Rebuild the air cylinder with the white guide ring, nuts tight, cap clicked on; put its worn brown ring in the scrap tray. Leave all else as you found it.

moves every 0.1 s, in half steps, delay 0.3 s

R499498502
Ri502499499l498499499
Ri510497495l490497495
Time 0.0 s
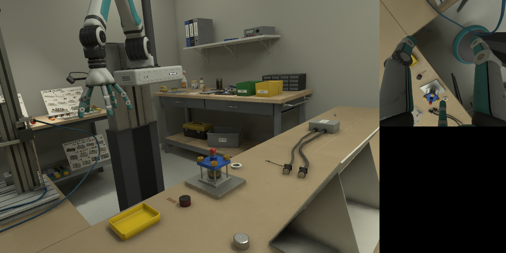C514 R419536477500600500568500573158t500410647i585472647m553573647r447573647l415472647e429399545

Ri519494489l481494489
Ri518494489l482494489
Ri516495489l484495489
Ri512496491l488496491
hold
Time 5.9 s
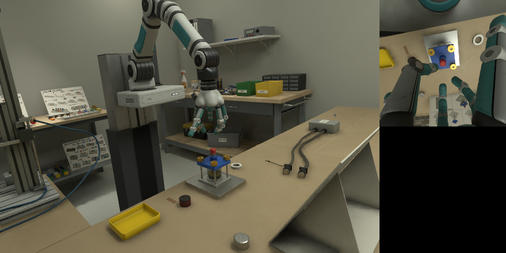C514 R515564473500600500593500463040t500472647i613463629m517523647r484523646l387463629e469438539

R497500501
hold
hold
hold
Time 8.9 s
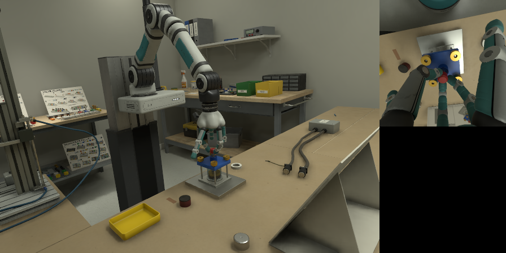C514 R515583473500600500593500463015t500486646i608465634m510513646r490514646l392465634e472451535

hold
hold
R498496499t500521486i496501503l504501503
Ri495502503l505502503
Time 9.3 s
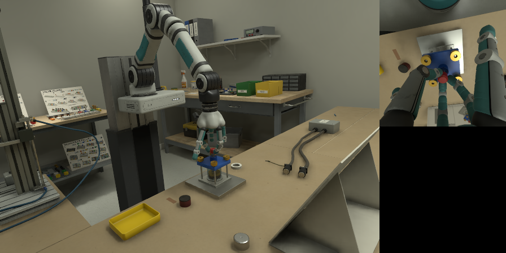C514 R515583473500600500593500463016t500486646i601467639m510513647r490514646l399467639e472451535

Ri496501502l504501502
Ri500500499l500500499
Ri499500500r514483487l501500500
Ri497501502l503501502
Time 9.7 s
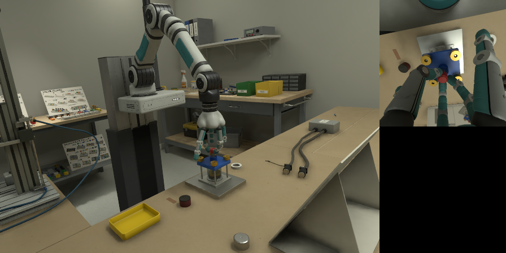C514 R515582473500600500593500463016t500485646i595469643m510513647r490514646l405469643e472451535

R499492502i495502502l505501502
R499484502
R497478501
R497474501i499500501r514483486l501501501
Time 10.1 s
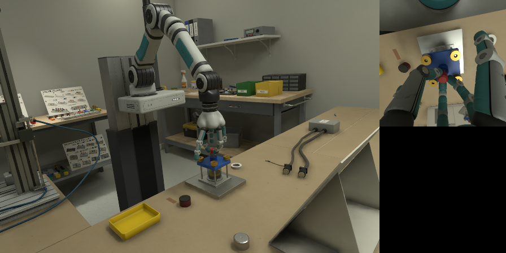C514 R515582473500600500593500463016t500485646i593470644m510513647r490514647l407470644e472451535

R497480501
R497482501
R505480504500510500500i499500500l501500500
R517478511500528500500
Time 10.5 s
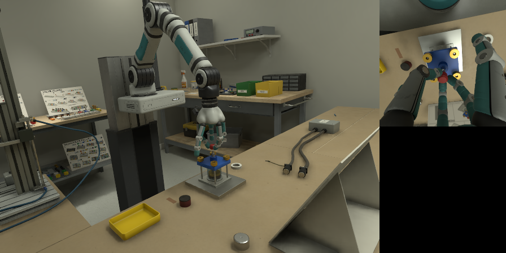C514 R515578473500600500593500463016t500485646i590471645m510513647r490514647l410471645e471449536

R532488516500552500500
R545506523501574498500t500522485m485483486r515482485
R552518526501586498500t500525482m484480483r516480483
R556524527500590500500t500528479m482478481r518478480
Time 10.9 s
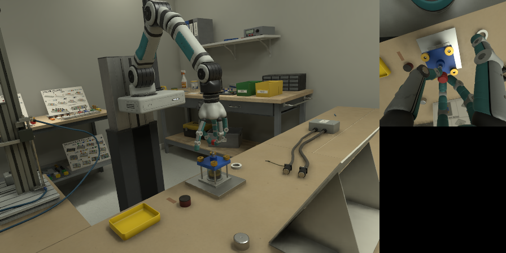C514 R518574474500600500586500450016t500485646i589471645m510513647r490514646l411471645e471447538

R555530529500590500500t500529478m482477480r518477479
R555534529501592498500
R555538529501592498500t500528478
R556542527500592500500
